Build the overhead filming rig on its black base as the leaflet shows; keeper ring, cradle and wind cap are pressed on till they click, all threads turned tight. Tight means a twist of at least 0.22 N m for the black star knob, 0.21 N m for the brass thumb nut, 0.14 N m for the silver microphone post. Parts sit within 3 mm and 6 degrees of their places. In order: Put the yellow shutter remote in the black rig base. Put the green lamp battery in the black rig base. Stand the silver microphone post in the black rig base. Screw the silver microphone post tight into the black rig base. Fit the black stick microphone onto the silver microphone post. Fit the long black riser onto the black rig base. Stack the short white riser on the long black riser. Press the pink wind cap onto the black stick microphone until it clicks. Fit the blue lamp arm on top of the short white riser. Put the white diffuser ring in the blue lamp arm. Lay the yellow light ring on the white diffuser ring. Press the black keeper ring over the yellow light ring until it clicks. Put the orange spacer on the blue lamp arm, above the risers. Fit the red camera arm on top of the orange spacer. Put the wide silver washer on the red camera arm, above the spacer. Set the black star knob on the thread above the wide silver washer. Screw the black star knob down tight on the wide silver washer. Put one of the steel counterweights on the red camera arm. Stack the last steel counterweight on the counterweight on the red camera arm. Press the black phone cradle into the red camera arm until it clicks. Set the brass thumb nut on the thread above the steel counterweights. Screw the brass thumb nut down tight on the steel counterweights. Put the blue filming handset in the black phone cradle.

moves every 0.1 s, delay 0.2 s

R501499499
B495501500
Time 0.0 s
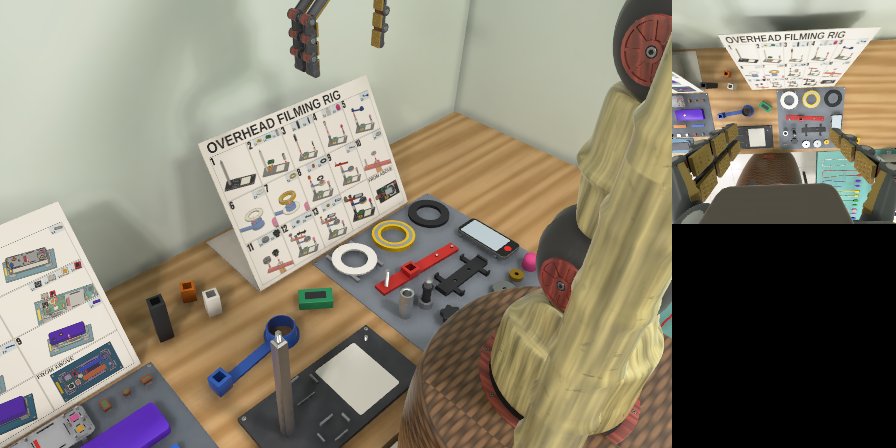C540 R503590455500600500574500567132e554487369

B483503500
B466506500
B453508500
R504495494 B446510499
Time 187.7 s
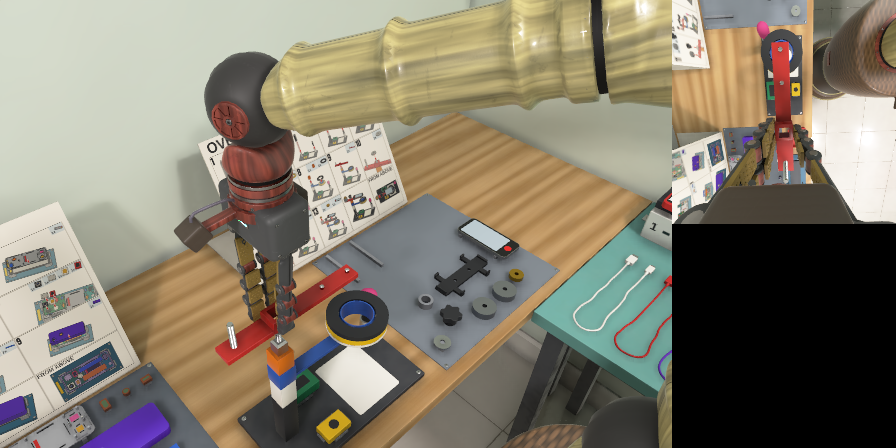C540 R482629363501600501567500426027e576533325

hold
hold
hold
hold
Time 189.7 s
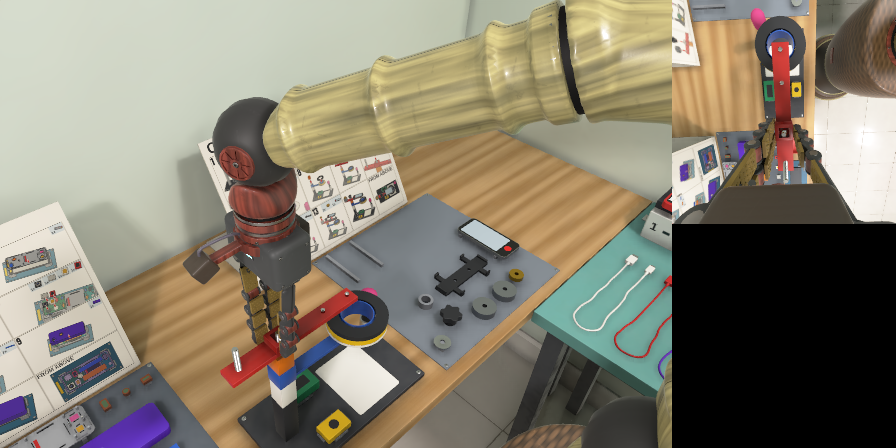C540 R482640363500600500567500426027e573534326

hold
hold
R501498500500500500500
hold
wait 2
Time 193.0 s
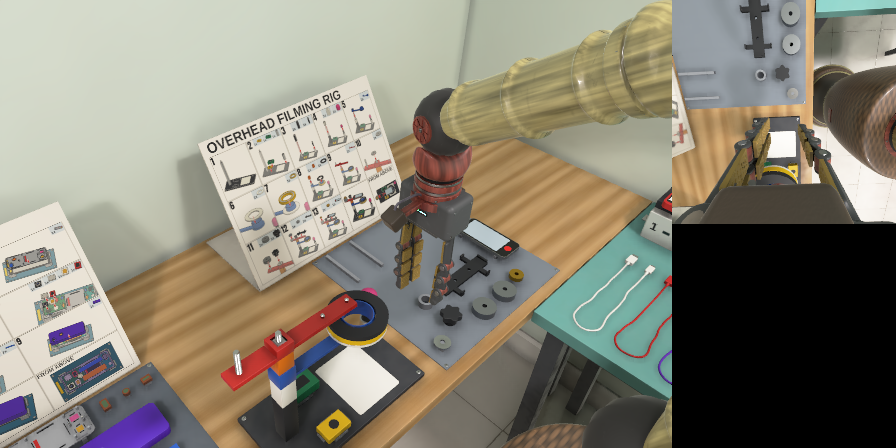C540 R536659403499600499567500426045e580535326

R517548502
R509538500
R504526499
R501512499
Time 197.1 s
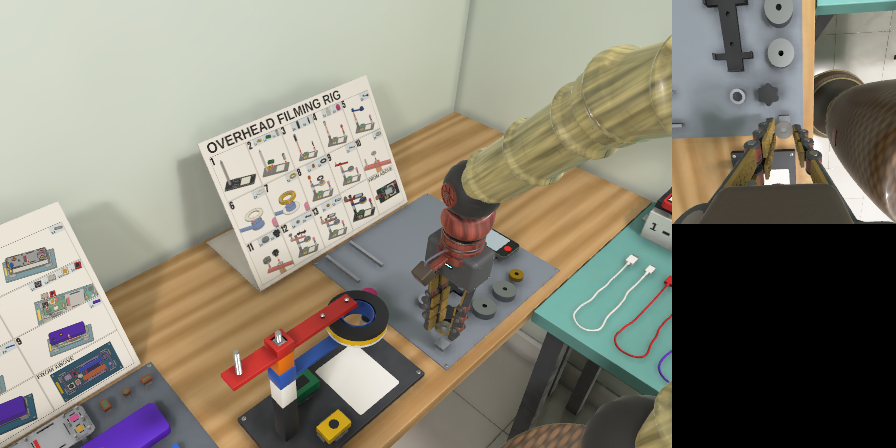C540 R546680404499600501567501426028e577538334

R479446485
R474450482
R469453480
R465457477
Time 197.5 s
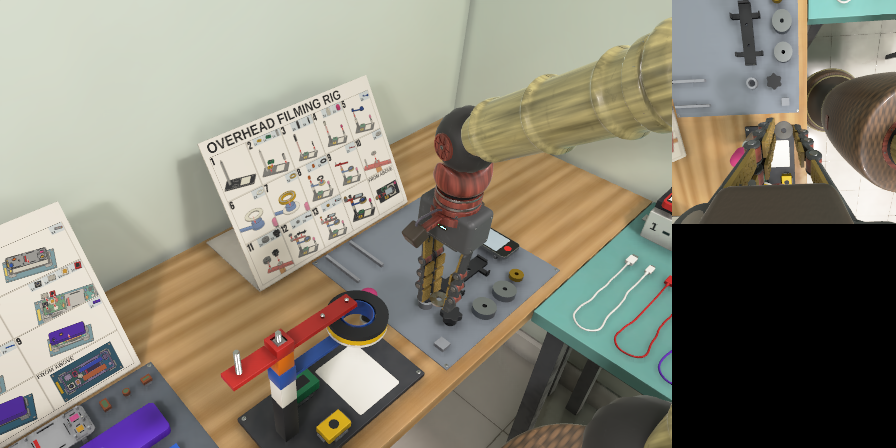C540 R540658400500600501567501426028e583535321

R462460474
R460464473
R458468472
R456473471
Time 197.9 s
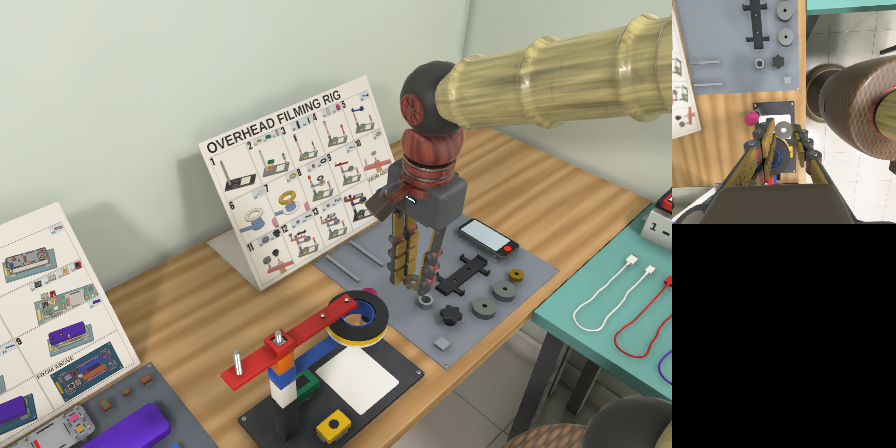C540 R526641392500600501567501426028e588534315

R454476470
R453479469499499501500
R453483468
R452488468
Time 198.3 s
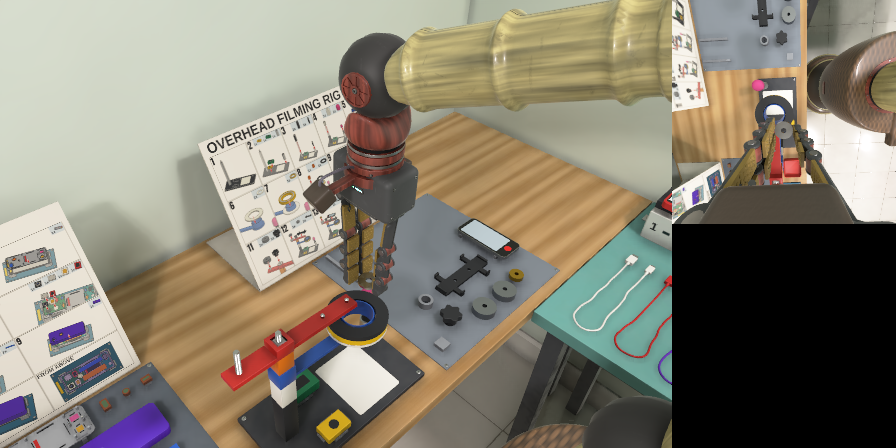C540 R509630380500600501567501426028e588533318

R454495469
R462505475
R474515482
R487519490
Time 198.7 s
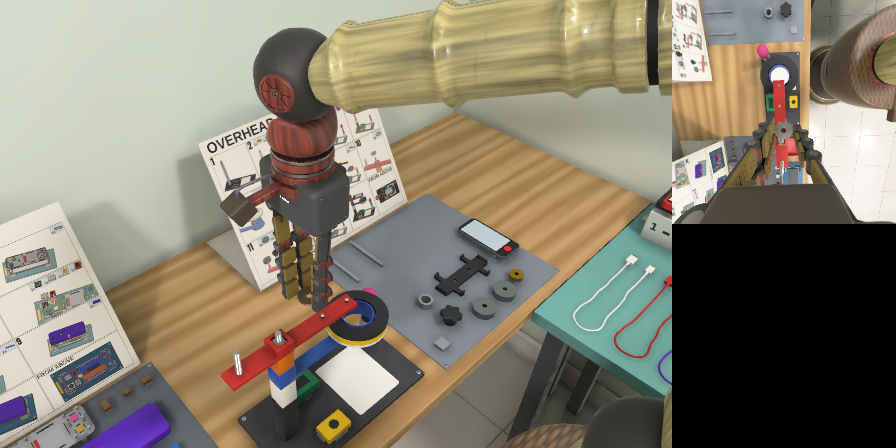C540 R490625368501600501568501426028e582532323

R496518496
R501510499
R502504500
hold
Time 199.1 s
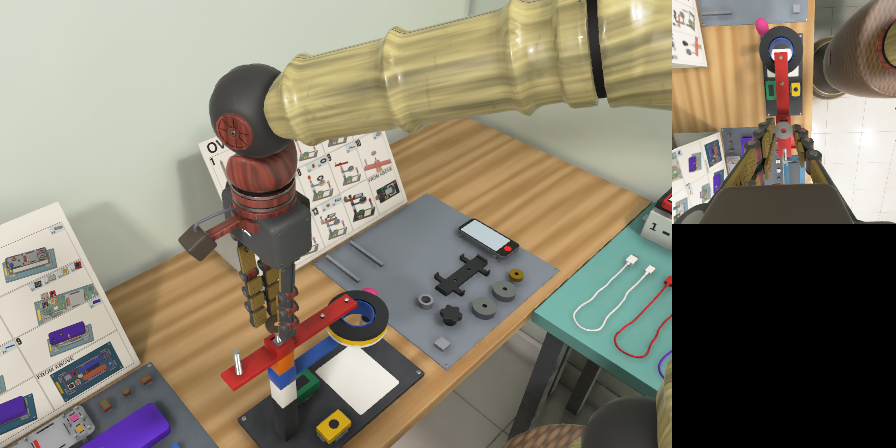C540 R482632363500600501568500427028e576533325

hold
hold
hold
hold
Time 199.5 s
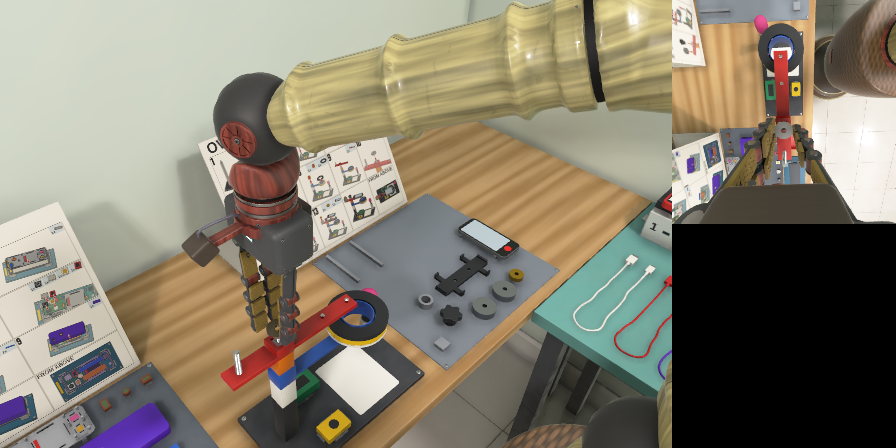C540 R482633363500600500568501426028e576533325

hold
hold
R502498500
hold
hold
R502498500
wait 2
R501499500
R501501500
R500503500
R501504500
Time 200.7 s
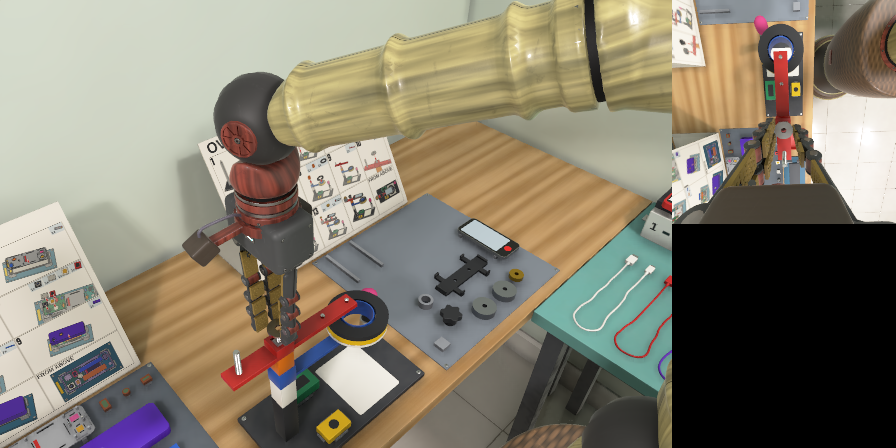C540 R482633363500600500568501426028e576533325

R501504500
R502504500
R502504500
R501504500
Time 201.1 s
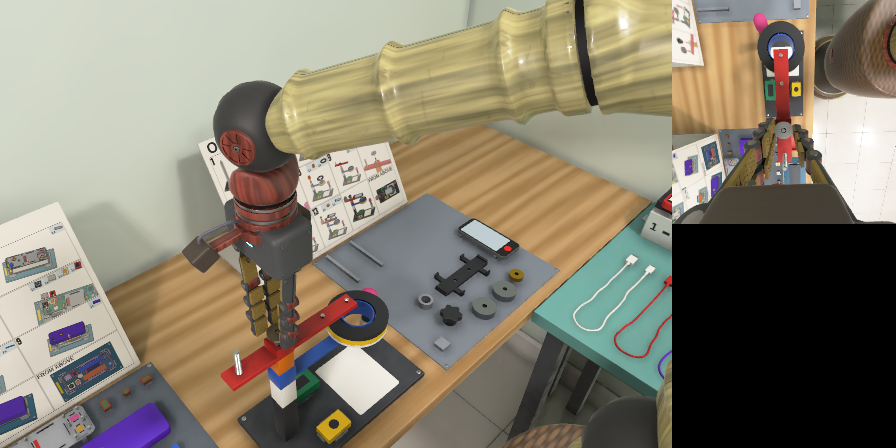C540 R482635363500600500568500426028e575533325

R501504500
R501504500
R502503500
hold
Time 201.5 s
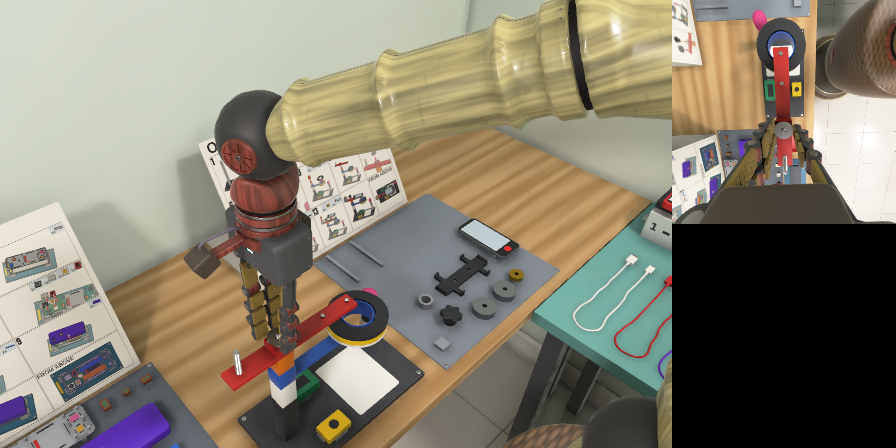C540 R482638363500600500568500426028e574533326

hold
R502500500500500499513
hold
hold
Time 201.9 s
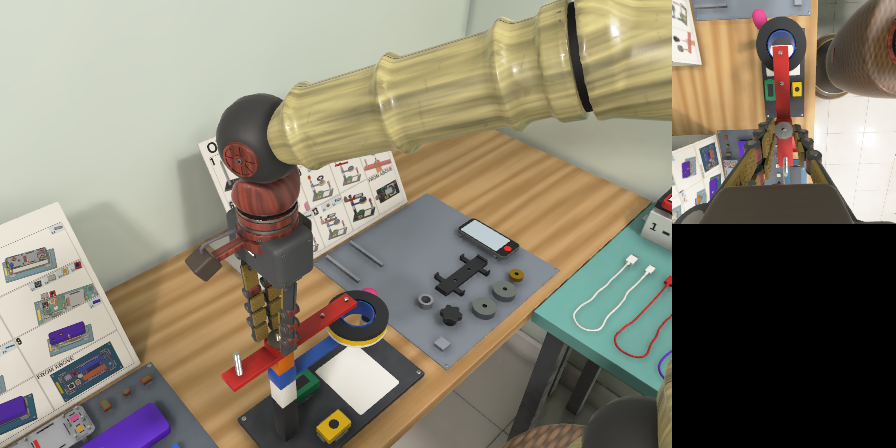C540 R482638363499600500568501426028e574533326

hold
hold
hold
hold
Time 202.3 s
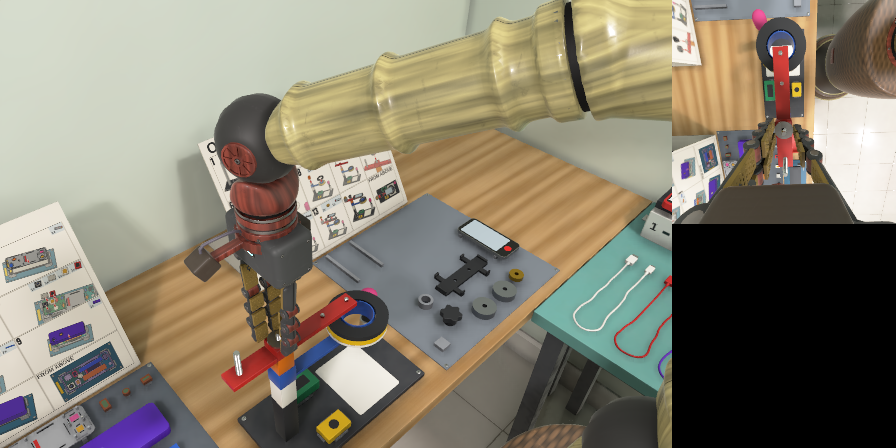C540 R482638363500600500568500427029e574533326

hold
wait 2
R505489502500500501511
R510480506500498501500
R523475516500492500500
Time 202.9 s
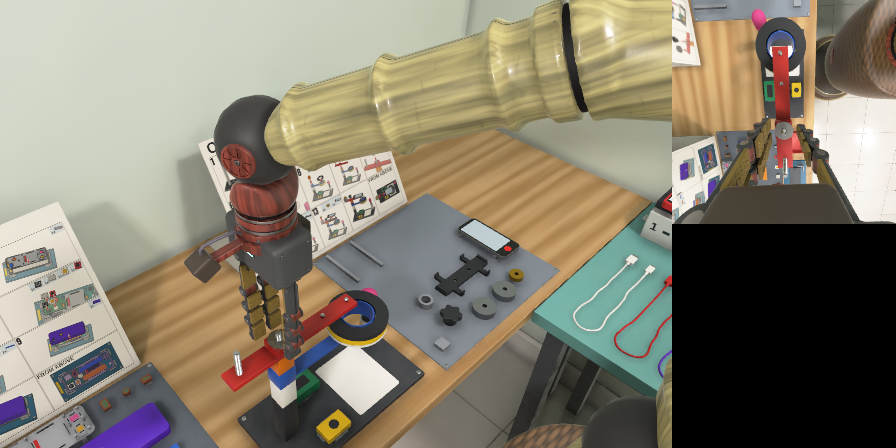C540 R482639363500600500568500427041e574533326

R534478525500485500500
R542485532500477500500
R545493534500470500500
R545500534501466499500
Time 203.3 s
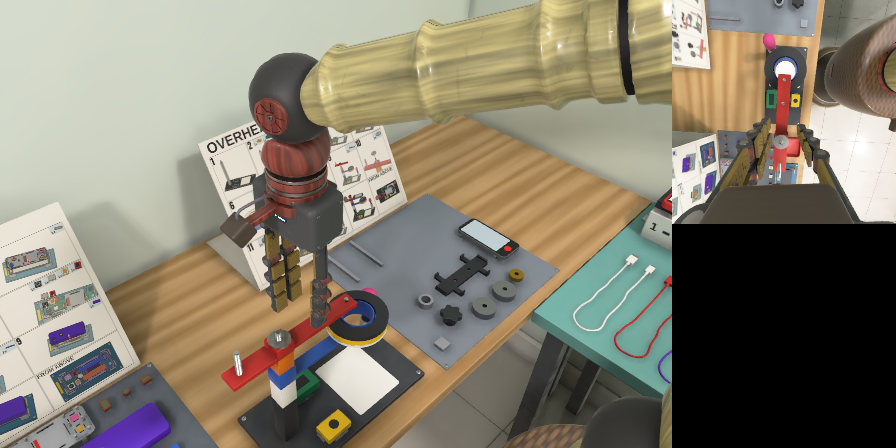C540 R490631369500600500575500434042e580532323

R545506534501464499500
R544510534501463499500
R545514534501463499500
R544517533501463499500
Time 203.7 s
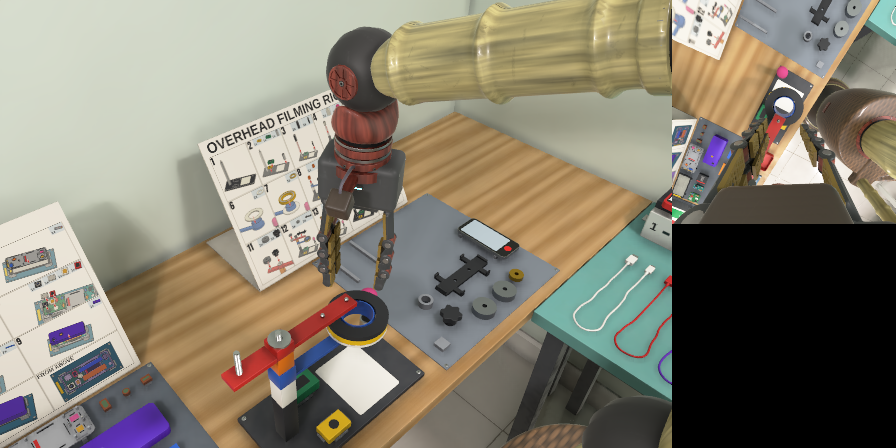C540 R509631384499600499598501478052e586532319

R543520532502464499500
R541524531502464499500
R540526530502463499500
R539530529501463499500
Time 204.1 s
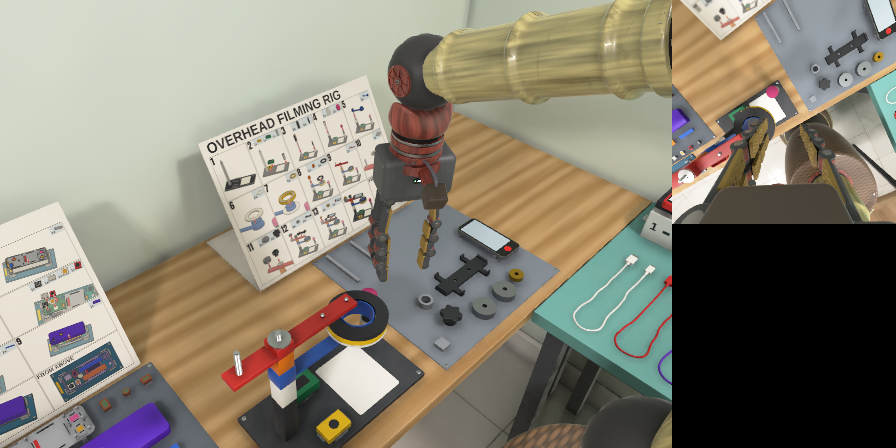C540 R526638397499600499596502528052e585533318

R537533528501463499500
R535537526502463499500
R532540524502464499500
R529544521502469499500
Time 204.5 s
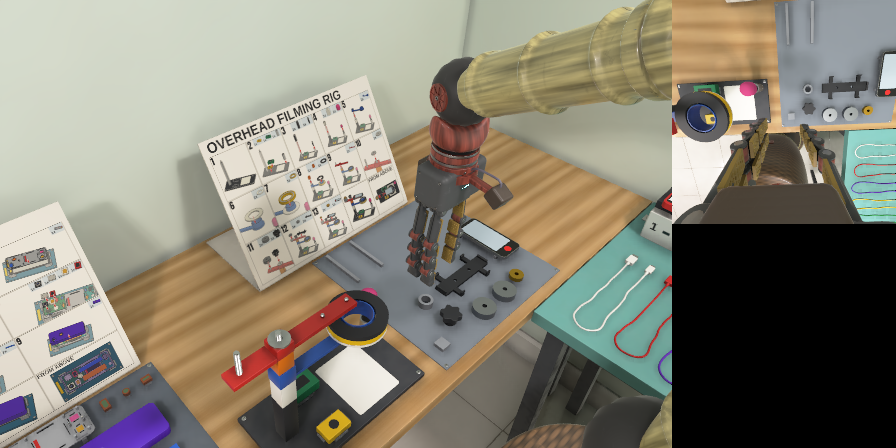C540 R541651408499600498570502571052e582534324

R525548518501476499500
R518548513501484499500
R512545508501491499500
R506535504502496499500
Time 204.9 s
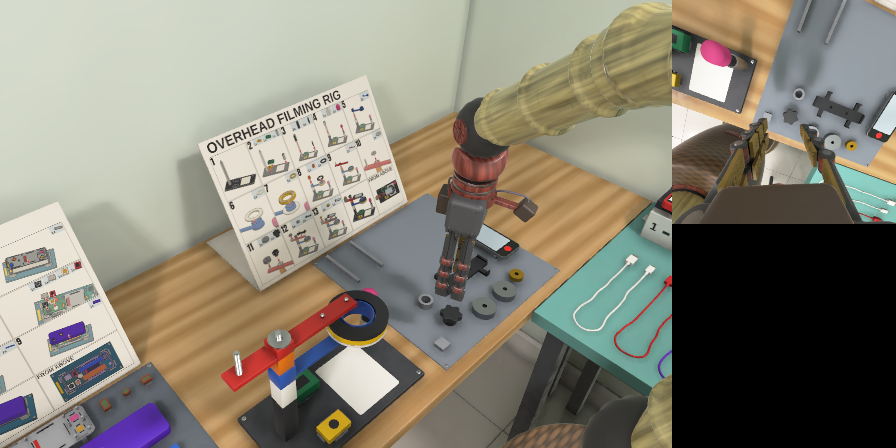C540 R551669417499600498537502593052e578536336

R502524500
R500511499
hold
hold
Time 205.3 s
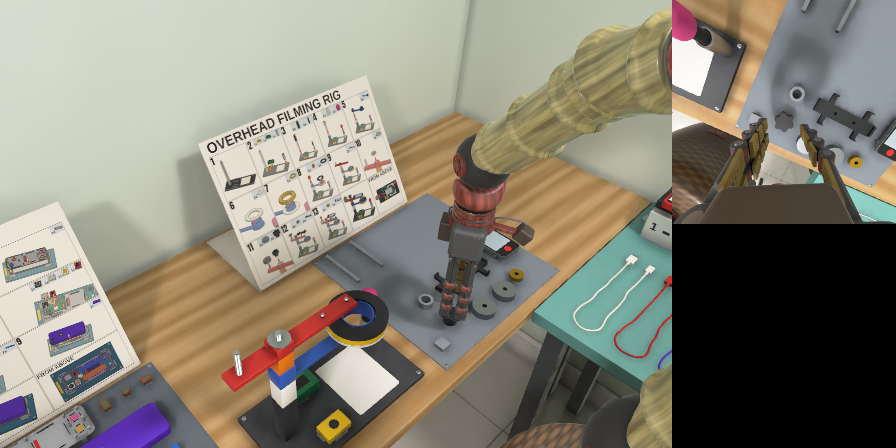C540 R553682418500600499532500595052e575540346

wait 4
R500499499
hold
hold
R500499499
hold
hold
R500508500500499500500
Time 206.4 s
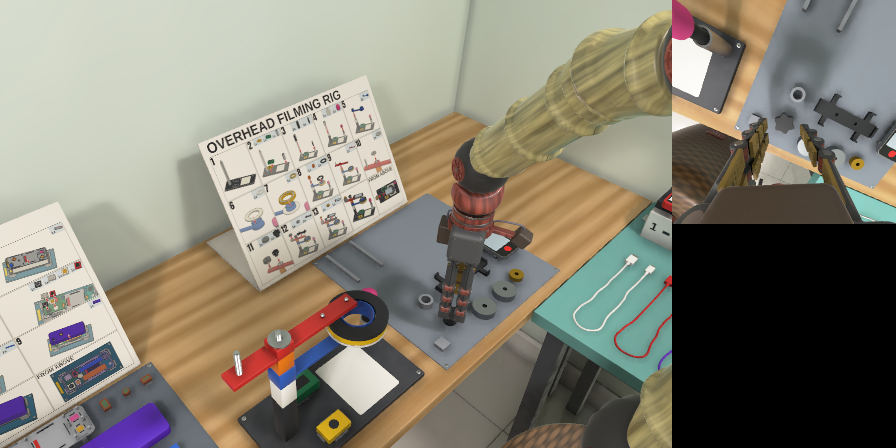C540 R553682418500600500532500595052e575540346

R499517501
R499520500
R500515501
R501508499
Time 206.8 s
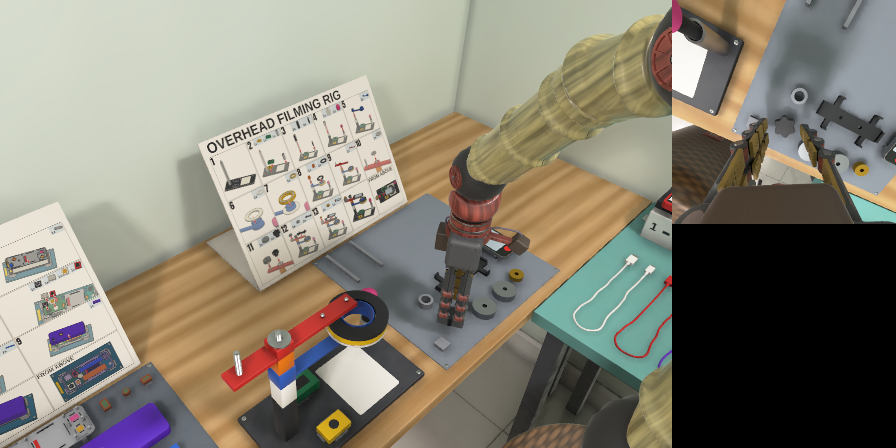C540 R552687418501600500532500595052e574541349

hold
hold
hold
hold
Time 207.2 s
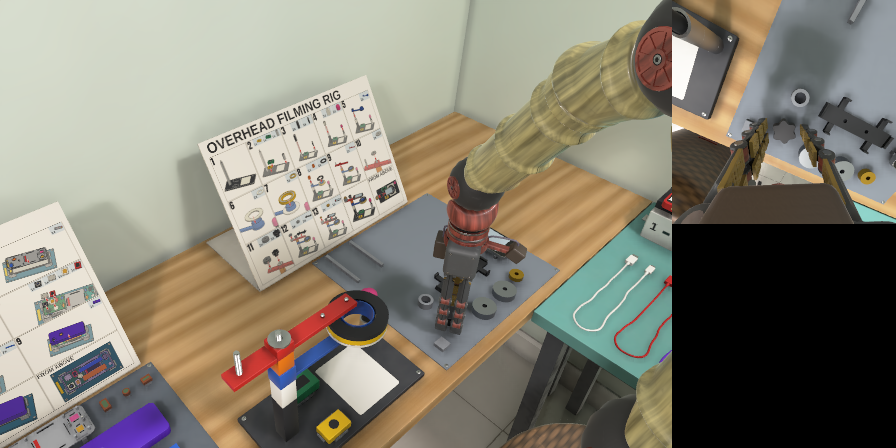C540 R553691418500600500532500595052e573543352

R500498500500500501473
hold
hold
R501499499
hold
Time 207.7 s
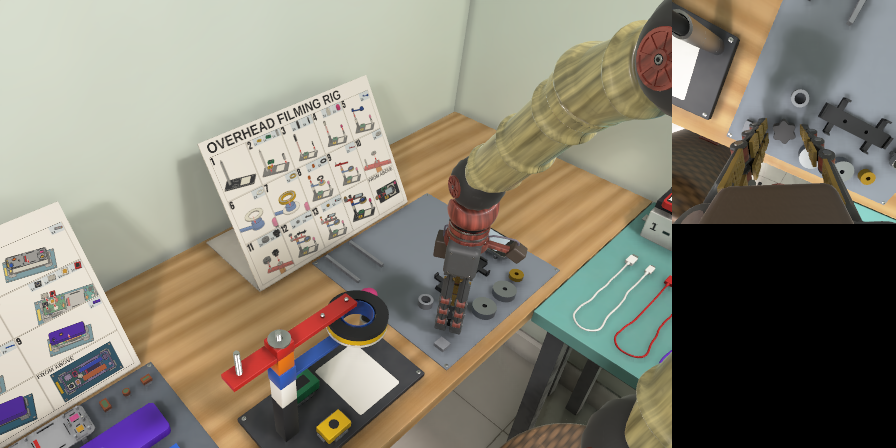C540 R552690419500600500532500595052e573543352

hold
hold
hold
hold
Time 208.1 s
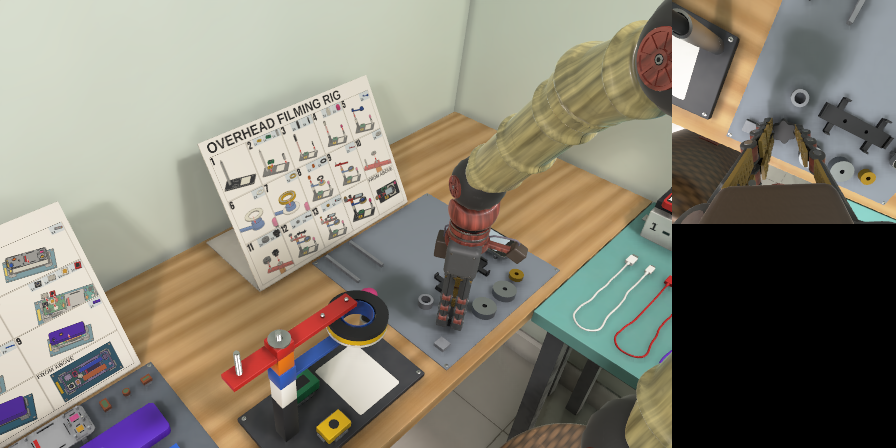C540 R553690418500600500532500595034e573543352

hold
hold
hold
R500490499
R498479497500499500500
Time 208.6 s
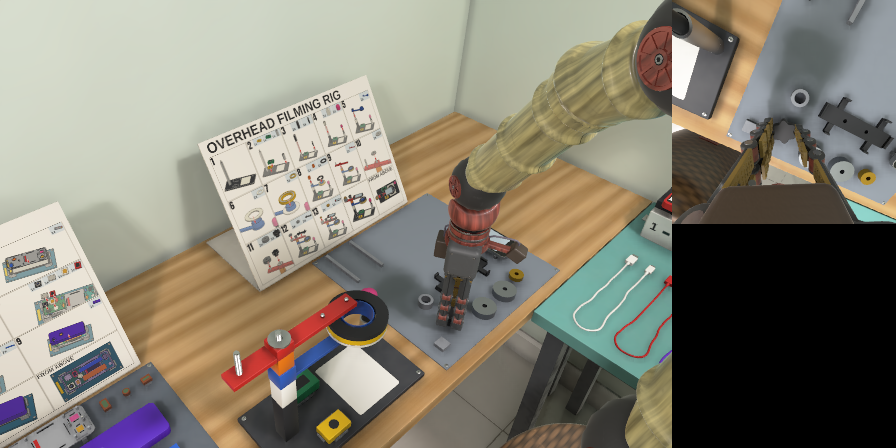C540 R553690418500600500532500595033e573543352

R493466493500495500500
R487459488500489500500
R480454484500482500500
R475453480500477500500
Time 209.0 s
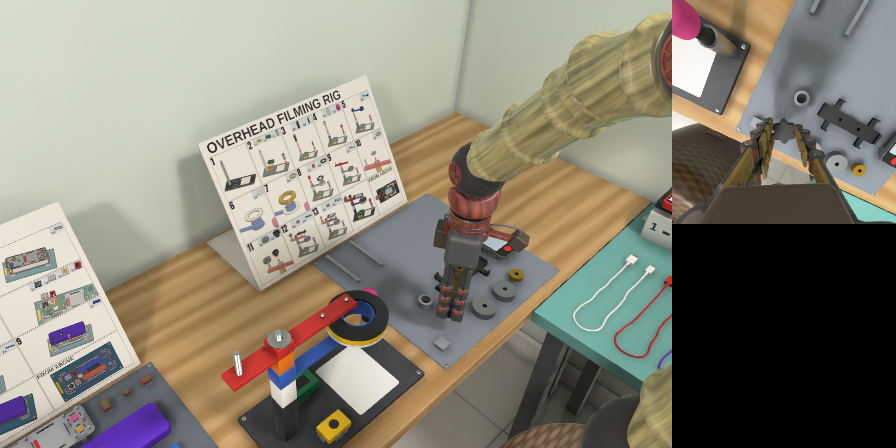C540 R551682417500600500527500596033e574540346

R472455477499471500500
R471457476499466500500
R470459476499464500500
R470460476499464501500
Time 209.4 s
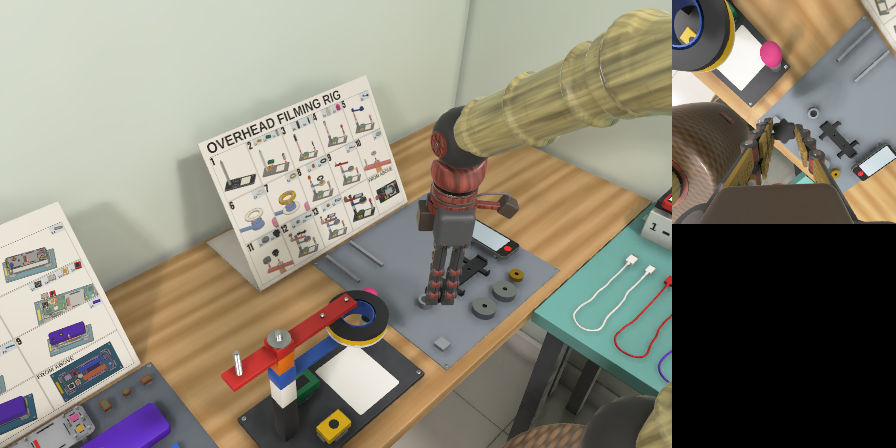C540 R541664409500600501494499600033e578536332

R469461474499464501500
R468462474499464501500
R466463473499464500500
R465465473499463501500
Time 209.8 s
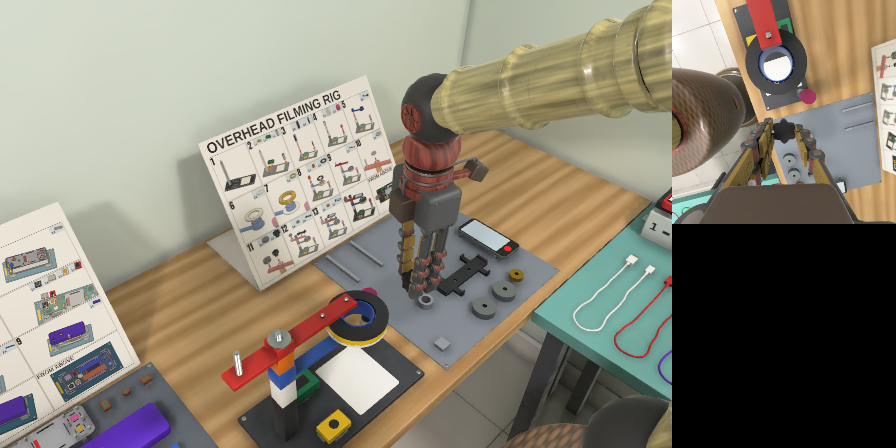C540 R528648399500600501447499585033e582534322

R465466472499463501500
R465467471498464501500
R464469470499464500500
R462471470499464500500
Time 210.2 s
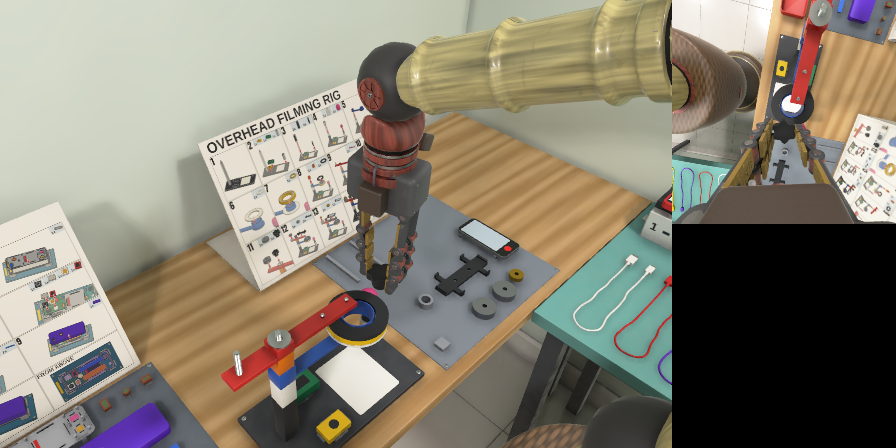C540 R516636390500600501416499554033e586533319

R461474469499465501500
R460477468498468501500
R460483467499473501500
R460490467499479501500
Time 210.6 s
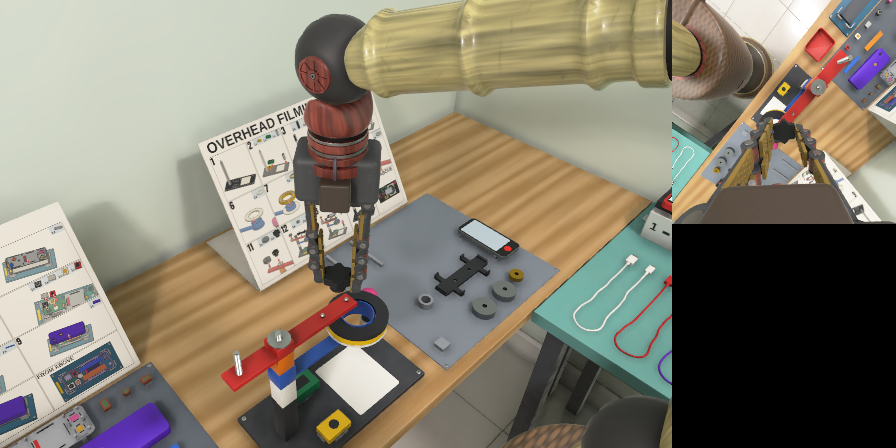C540 R501625378501600501400501508033e585532320

R467503474499488501500
R478514482
R490520491
R497517497
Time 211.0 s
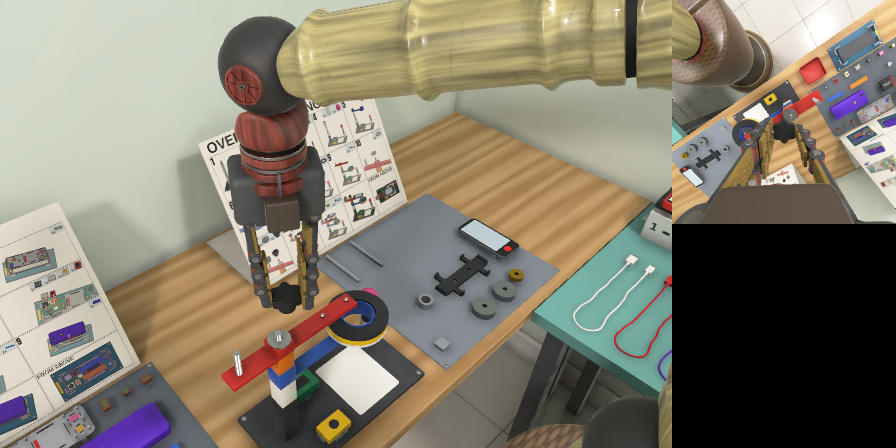C540 R485621366501600501402501479033e580532324

R501510499
hold
hold
hold
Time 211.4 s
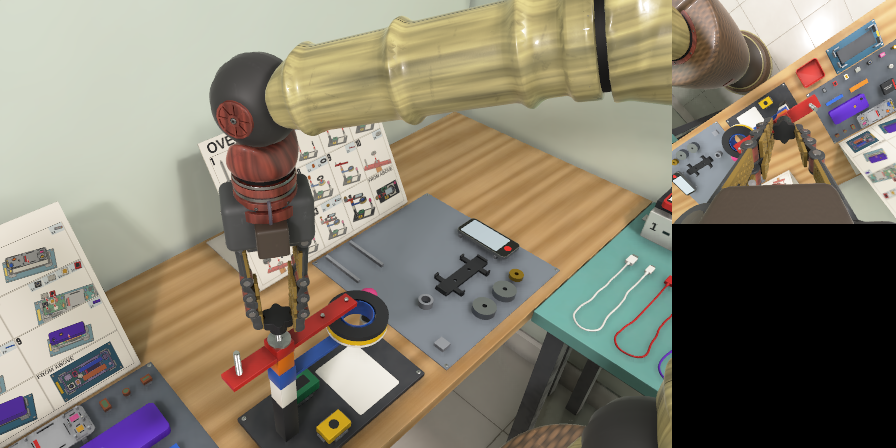C540 R482629363500600500402500479033e577532325

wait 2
R502498501
hold
R502498501
hold
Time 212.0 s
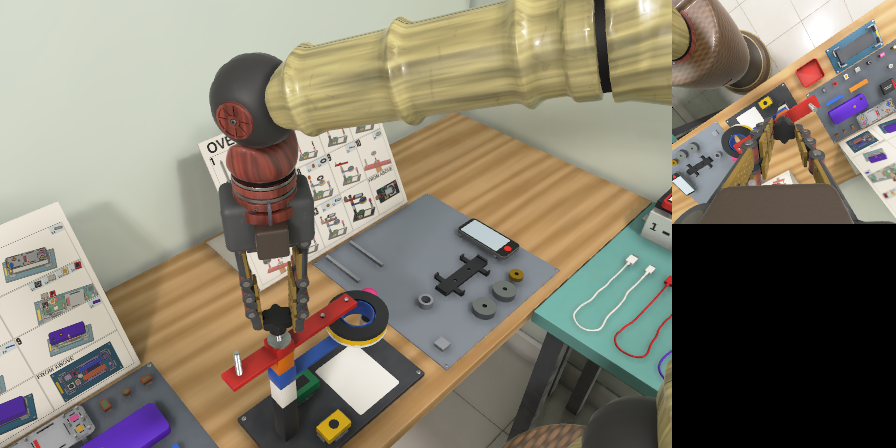C540 R482629363500600500402500479033e577532325

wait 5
R501503499
R500507499
R500510499
R501508500
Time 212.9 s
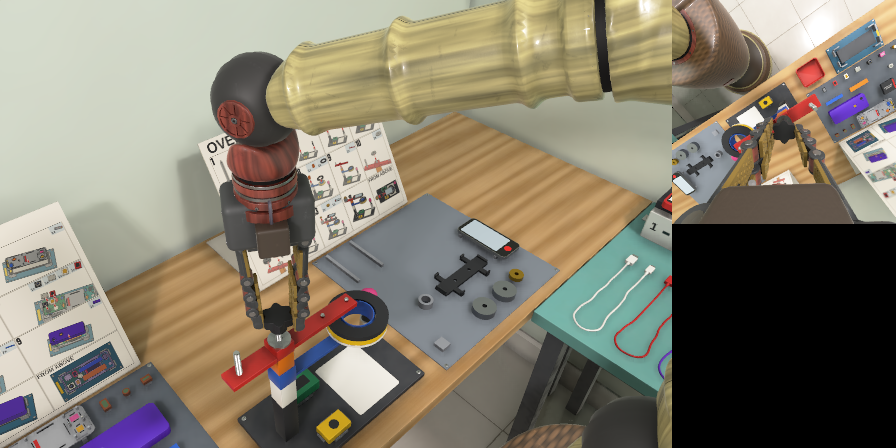C540 R482629364500600500402500479033e576532325

R502505500
hold
hold
R502500499500521501500
